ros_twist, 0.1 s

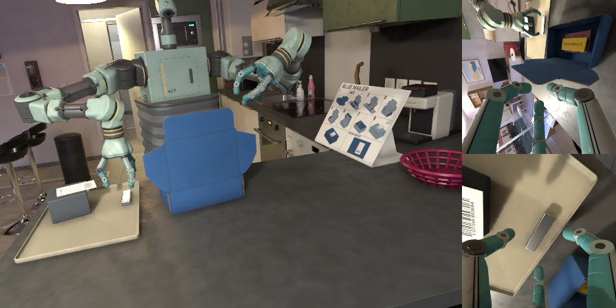R 376 -340 75, 0 0 -100, 25 97 0, 88, tips 0 -52 147, 45 26 147, -45 26 147. L 595 17 321, -7 -81 -58, -44 55 -71, 29, tips 0 23 147, 20 -11 146, -19 -11 146. Base. Camera 1443 -476 451, -85 43 -30, 48 87 -9

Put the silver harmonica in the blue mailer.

right_twist: {linear: {x: -0.006, y: 0.004, z: -0.083}, angular: {x: 0.00, y: 0.00, z: 0.09}}
right_gripper: {position: 0.085}
right_thumb: {thumb_x: 0.000, thumb_y: 0.042, thumb_z: -0.002}
right_index: {index_x: -0.034, index_y: -0.027, index_z: -0.002}
right_middle: {middle_x: 0.037, middle_y: -0.020, middle_z: 0.000}
left_twist: {linear: {x: 0.000, y: 0.000, z: 0.000}, angular: {x: 0.00, y: 0.00, z: 0.00}}
left_gripper: {position: 0.030}
left_thumb: {thumb_x: 0.000, thumb_y: 0.000, thumb_z: 0.000}
left_index: {index_x: 0.000, index_y: 0.000, index_z: 0.000}
left_middle: {middle_x: 0.000, middle_y: 0.000, middle_z: 0.000}
cmd_vel: {linear: {x: 0.000, y: 0.000}, angular: {z: 0.00}}
